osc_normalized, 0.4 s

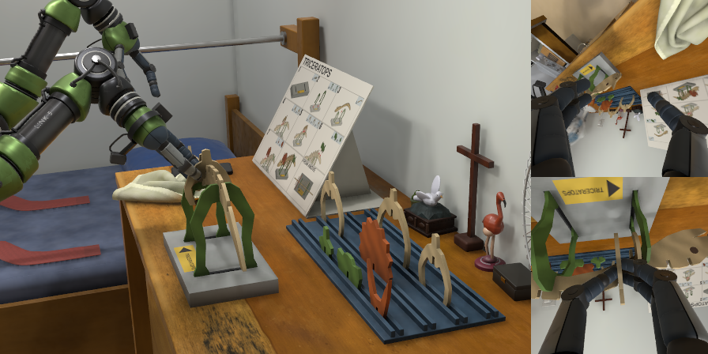R 585 4 175, 64 6 -76, -4 100 5, 0, tips 0 -9 144, 12 9 146, -12 8 146. L 537 295 268, 23 -46 -86, 68 70 -20, 79, tips 0 49 145, 12 -48 147, -12 -47 147. Base. Camera 366 -1271 593, 25 91 -32, 96 -28 -4

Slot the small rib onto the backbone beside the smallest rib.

[-0.003, -0.003, -0.017, 0.000, -0.007, -0.001, 1.00, 0.000, 0.000, 0.000, 0.000, 0.000, 0.000, 0.000, 0.000, 0.000, 0.000, 0.000, 0.000, 0.000, 0.000, 0.000, -0.27, 0.000, 0.000, 0.000, 0.000, 0.000, 0.000, 0.000, 0.000, 0.000, 0.000, 0.000, 0.000]
